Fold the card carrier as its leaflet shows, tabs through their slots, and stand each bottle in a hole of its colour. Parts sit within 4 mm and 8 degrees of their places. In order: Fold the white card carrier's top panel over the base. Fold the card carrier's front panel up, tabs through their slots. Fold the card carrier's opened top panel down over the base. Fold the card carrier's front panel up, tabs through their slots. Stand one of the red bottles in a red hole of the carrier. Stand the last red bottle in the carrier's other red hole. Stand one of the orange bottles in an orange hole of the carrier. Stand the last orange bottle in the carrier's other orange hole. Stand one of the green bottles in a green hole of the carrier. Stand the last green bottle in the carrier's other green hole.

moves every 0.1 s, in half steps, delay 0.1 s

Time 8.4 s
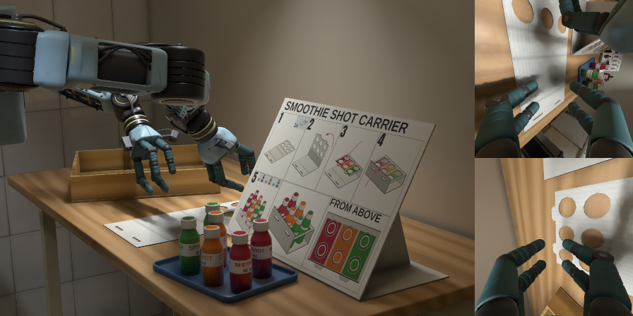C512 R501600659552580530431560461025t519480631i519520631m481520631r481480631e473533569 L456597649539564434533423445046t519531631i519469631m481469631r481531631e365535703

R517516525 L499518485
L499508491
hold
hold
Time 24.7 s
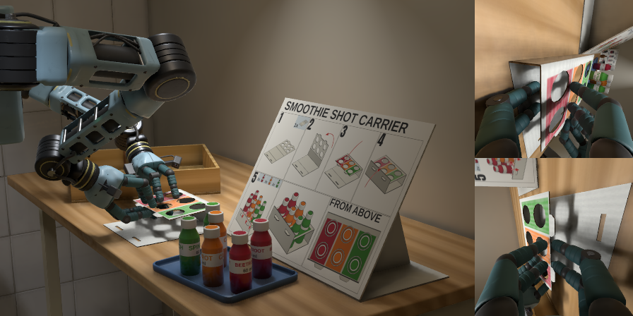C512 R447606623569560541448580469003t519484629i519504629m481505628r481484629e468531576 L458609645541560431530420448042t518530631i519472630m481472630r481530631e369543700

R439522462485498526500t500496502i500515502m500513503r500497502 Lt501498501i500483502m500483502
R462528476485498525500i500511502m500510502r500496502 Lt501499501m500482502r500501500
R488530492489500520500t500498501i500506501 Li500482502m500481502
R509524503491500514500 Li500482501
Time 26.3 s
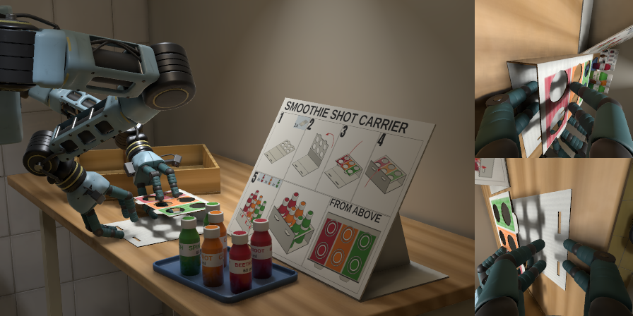C512 R439611619559573536438569462027t519480631i519522631m481522631r481480631e469533574 L458609645541560432530420448045t518531631i519470631m481470631r481531631e370543699

R508488503515500475500m500499501 Lt501500500i500479499
R508484503514500477500i500497500m500497500
R509480503513500481500i500494500m500494500
R513476505510500484500i500492499m500492499 Li500478500m500476500
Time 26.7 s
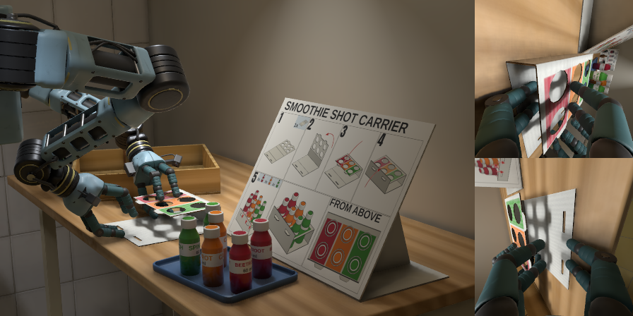C512 R439609619567563540447578467031t519480631i519526632m481527632r481480631e466535578 L458609645541560432530420448045t519531631i519470631m481470631r481531631e370543699

R516474508508500488500i500491499m500491499
R520474511508502490500i500490498m500489498 Lt500500501
R525474515508502490500i500489497m500488497
R528476516506502489500i500489497m500488497
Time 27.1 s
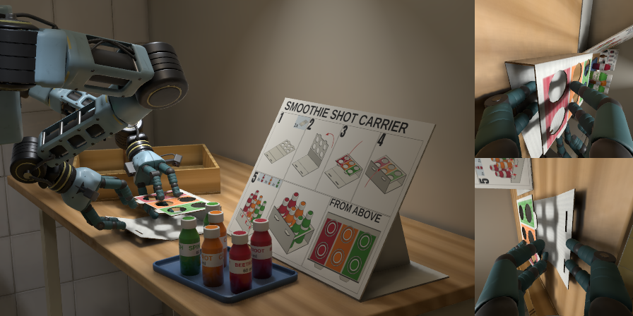C512 R440603619570558543451582470028t519480631i519523632m481524632r481480631e465533579 L458608645541560432530420448046t519531631i519469631m481470631r481531631e370543699

R531478519506502489500i500490498m500489498 Lt499500500m500476499
R531482519506502489500i500494499
R531484519507502492500i500499500m500498501
R528486516507500492500i500504501m500503502
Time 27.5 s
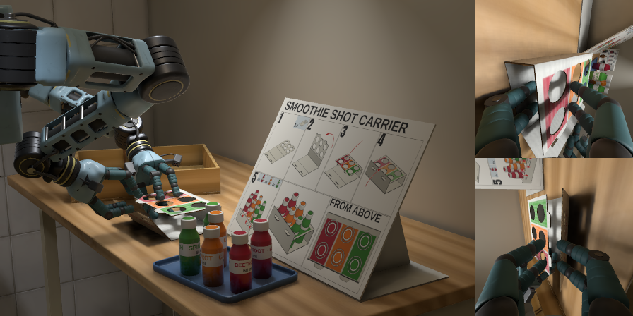C512 R443600621572554544454584472015t519480631i519511629m481511628r481480631e466531579 L458608645541560432530420448047t518531631i519469631m481469631r481531631e370543699

R525490513505500491500i500507502m500506503 L497520497494500500500
R523492512504500493500i500509503m500509503 L497520497491500497500
R520494511i500511503m500511503 Li500479500
R518496510503500497500i500512504m500512504 L497520497m500475499
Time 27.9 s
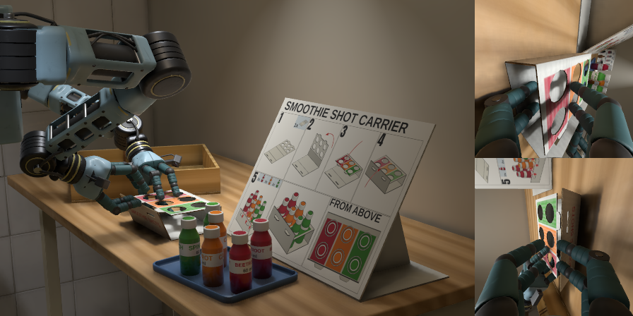C512 R446598623574550545458587474016t519480631i519512628m481511629r481480631e467529579 L458608645542558431529419450046t518531631i519469631m481469631r481532631e369543699

R514500507i500513504m500513504
Ri500514504m500514504 Lr500498500
Ri500515504m500515504
Ri500516504m500516504 Lr500498499
Ri500517504m500517504
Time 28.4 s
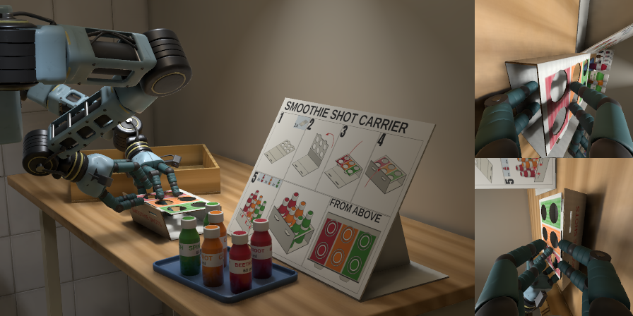C512 R447596624575548546459588475019t519480631i519515629m481514630r481480631e467528578 L458608645543557430528418450047t518531631i519469631m481469631r481532631e368544699

Ri500518504m500518504 Lr500497499
R509508503i500519504m500519504 L498520495
R513508506500498500500i500519504m500520504 L498520495501502504500i500480500
R516508508i500520503m500521503 L498520495502500505500
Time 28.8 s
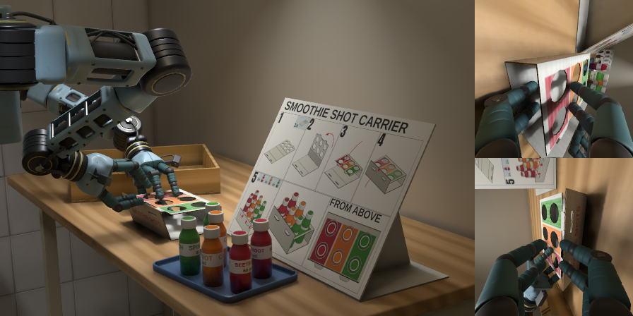C512 R447596624575548546459588475020t519480631i519516630m481516630r481480631e467528578 L458608645543558430528418450047t518531631i519469631m481469631r481531631e369544699

R518508508i500521503m500521503 Lr500498500
R520508511i500521504m500522503 Lm500475499
R521508512i500522504m500523503
R521508512i500522504 L498520495499502504500
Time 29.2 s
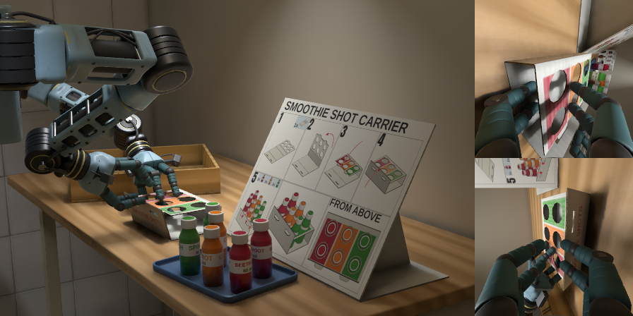C512 R448595624574548546459588475021t519480631i519517630m481517630r481480631e468527578 L458608645542559431529419448047t518531631i519468631m481469631r481531631e369543699

R518510508501498498500i500523504m500524503 L498520495500502506500m500474499r500499501
R514510507i500523504 L498520495504500508500
Ri500524504m500525503 L498520495504500508500
R511512506i500525504 L498520495502500505500
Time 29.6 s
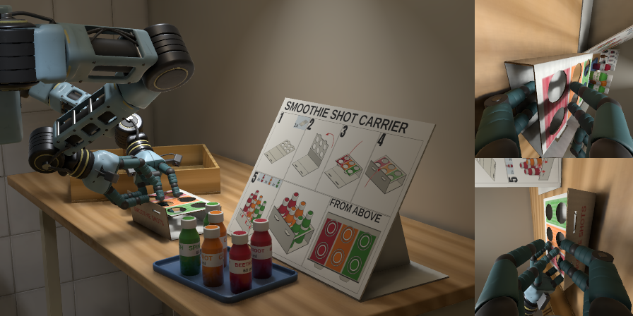C512 R450595625575547547460588475022t519480631i519518630m481518630r481480631e468526577 L459609645541562433531421447047t518531631i519469631m481469631r481530631e370542700

R513512506m500526503 L497520497497500501500
R514512507i500525504m500526503 L496520499494500500500
R516512508500500500500i500526504m500527503 Li500481501
R518512508 L496520499494500500500
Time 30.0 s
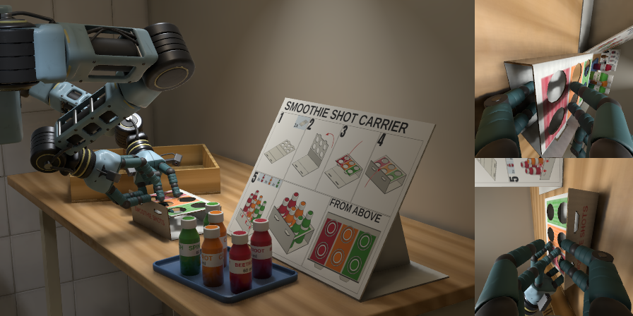C512 R451595626575547547460588475022t519480631i519518630m481518630r481480631e468525577 L459608645541561432530421447047t518531631i519468631m481469631r481530632e370542700

R518512508i500527504m500528503 Lr500500499
R516512508 L497520497
Ri500528503m500528503
hold
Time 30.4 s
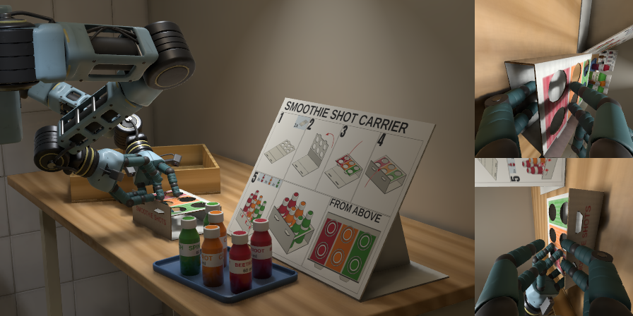C512 R452594627575547547460589476024t519480631i519519631m481519631r481480631e469525577 L458608645542560432530420448047t518531631i519468631m481469631r481531631e369543699

R509516503m500528502 Li500482500
hold
Ri500528502
R508514503 L497518497
R499504496497500503500m500529502e499490504 L497506497
R491492489496500507500e498474506 L497492497499498504500
R482482479490498516500e503456499 L492480504e494494504
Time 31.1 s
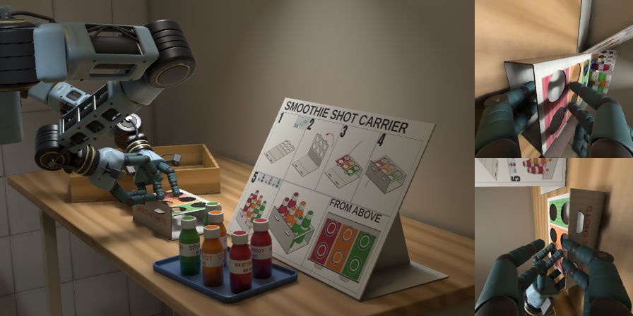C512 R453594627575547547460588475026t519480631i519521632m481521632r481480631e469524577 L459608644542560432530420448048t518531631i519467631m481467631r481531631e369543699

R476472471483500524500e515450482 L484472516502496505500i500485500m500478498e481472512
R481462468479500531500m500521500e532446456 L470470538508496507500i500490500m500482498
R493452470477500536500i500511500m500512500e539446435 L458472553516498510500i500501500m500490499r500500501
R510450459476502538500i500487499m500488499 L458456547523500514500i500512500m500507501
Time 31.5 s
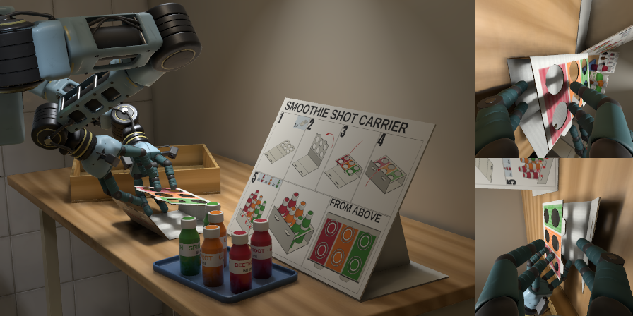C512 R449589623567561542448579467048t519480631i519544633m481544633r481480631e471517574 L456604648541563434534422447062t518531631i519453632m481448630r481531631e366539701

R530456443478502539500i500478498m500478498 L464436526531500519500i500515500m500519501
R554470423481504536500i500479498m500478498e557472346 L472418501536500523500i500512499m500520500r500499500
R575484410485506533500i500487498 L474410489538500524500m500514500
R586496403485508531500m500493499 L462412493536500523500i500504499
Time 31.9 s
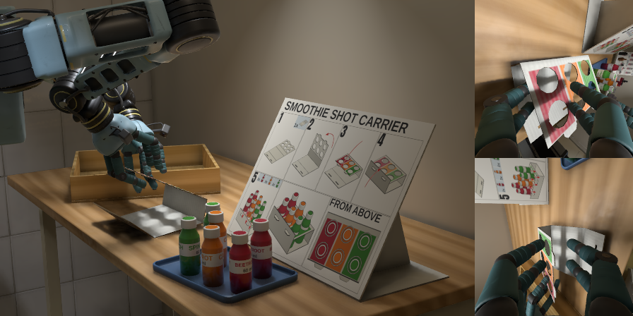C512 R455583614552579532432561459029t519480631i519525632m481525632r481480631e480509556 L450594653534576445541436435049t518531631i519466632m481464631r481532632e362529704

R591502400486508529500 L442420510533500520500m500504500
R591502400486508529500 L417444537523500514500i500502500
R591500402486508529500e471500332 L401470559
R591500402484508528500e461504349 L396488570
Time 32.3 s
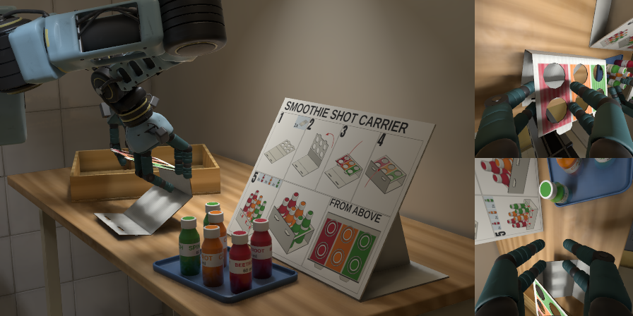C512 R470583597539589523421545458026t519480631i519521631m481521631r481480631e483508525 L440582656526587459547452426046t518531631i519469631m481469631r481531631e357521705

R593500403485508526500e454510374 L399498571i500499500
R593502401485508526500 L418500561i500499500
R596504400484508528500 L438502544
R596504400484508528500 L462500525
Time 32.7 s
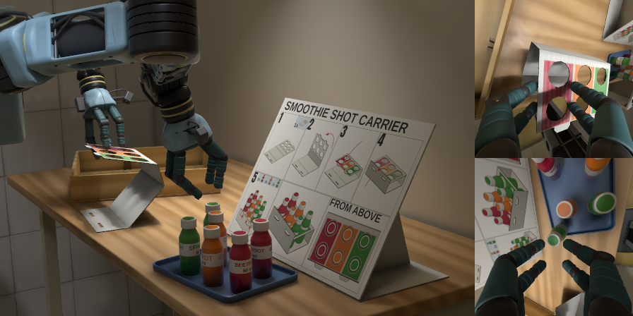C512 R485583581525596514414528458025t519480631i519521631m481521631r481480631e476509501 L425581667526588460547452426046t518531631i519469631m481469631r481531631e338521702

R596504400484508528500
R593502403485508526500 L492500504
R586502409485508525500
R570502425489506520500
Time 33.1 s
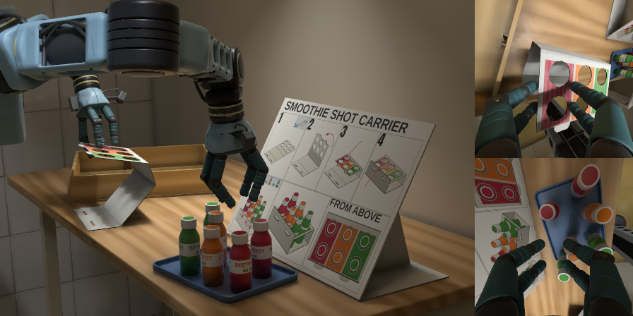C512 R500584565508599506409510460025t519480631i519521631m481521631r481480631e470513492 L422581669525588460547453426046t518531631i519469631m481469631r481531631e333521700

R552500442490504516500e502492505
R529500464e502490505
Re506494508
hold
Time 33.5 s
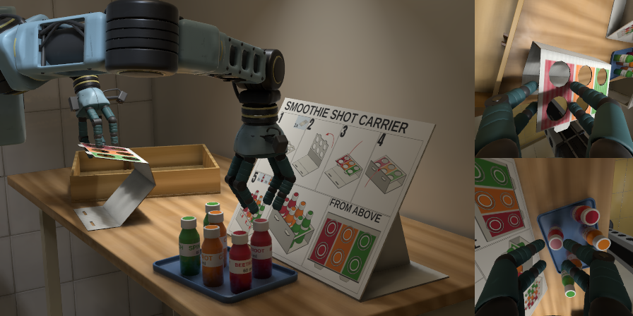C512 R508584555499600501408500462025t519480631i519521631m481521631r481480631e469513491 L422581669525588460547453426046t518531631i519469631m481469631r481531631e333521700

hold
hold
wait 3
R497498497 L497502501
hold
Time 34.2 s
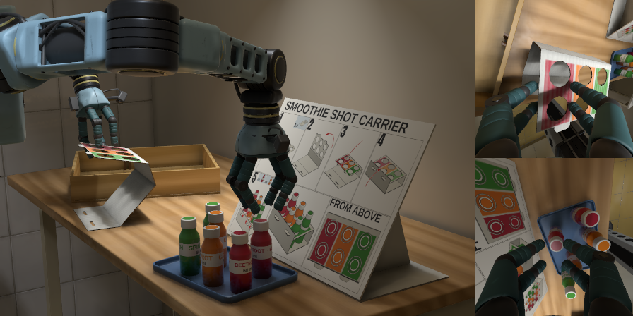C512 R509584555500600500407500462025t519480631i519521631m481521631r481480631e470513491 L422581669525588460547453426046t518531631i519469631m481469631r481531631e333521700

hold
hold
R490486509501500498500 L499500502t500506500i500494500m500494500r500506499
R480472523501500496500 L502502505t500510500i500490500m500490500r500511499
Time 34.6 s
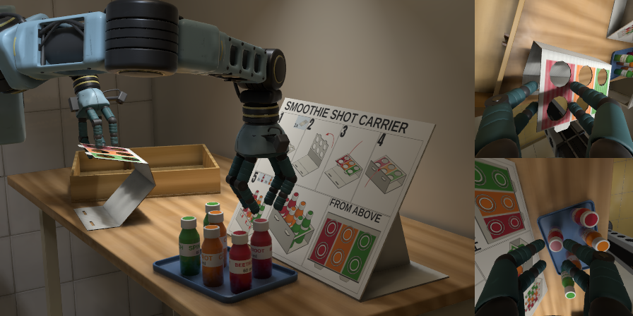C512 R509584555500600500407500462025t519480631i519521631m481521631r481480631e469513491 L422582670525588460547453426047t518531631i519469631m481469631r481532631e333521700

R466454543502500494500 L506502506
R453444562503500492500 L512504508r500506500
R441448579504500489500 L521504512
R432458589505500487500 L530504517r500500501
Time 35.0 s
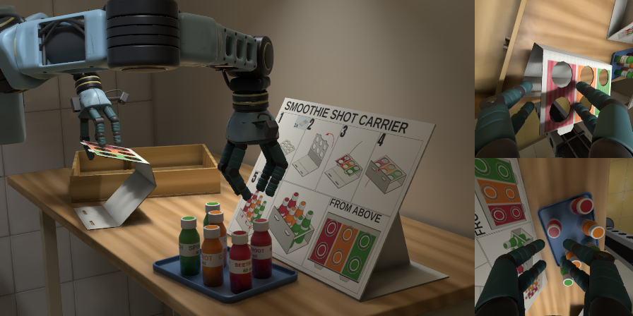C512 R505578561503600501408503462025t519480631i519521631m481521631r481480631e470511492 L423582671525588460547453426065t518541631i519460631m481460631r481541631e334521701

R426474597506500487500e527466551 L540506520
R423486601506500487500e531460570 L546508520
R423494602507500486500 L552512520r500499500
R422498604507500486500 L554516521
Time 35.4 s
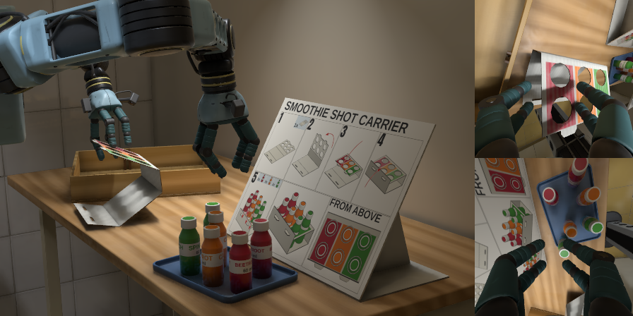C512 R492572579512599504408512462025t519480631i519521631m481521631r481480631e476504504 L430583674525588460547453426066t518541631i519459631m481459631r481541631e343521703

R420500604509500486500 L556520521
R419502606509500486500 L554522521
R419504606509500486500 L550524519
R419502606507500486500e510474632 L544524519e554500504
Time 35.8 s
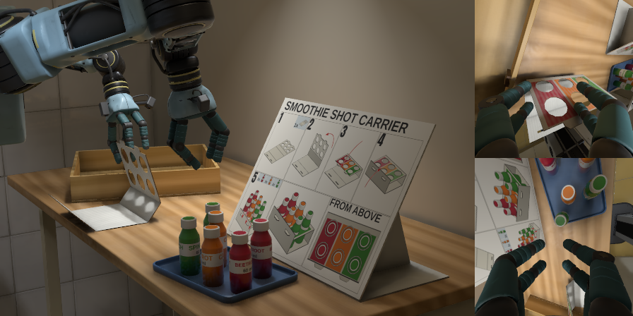C512 R481572594519598507409521463025t519480631i519521631m481521631r481480631e479500516 L439586677525588459547453426066t518541631i519459631m481459631r481541631e350522704

R420502604507500486500e500476635 L541514522
R420502604507500486500e489480638 L536496529
R420502604510500484500 L512474546
R421502606510500484500 L485460562
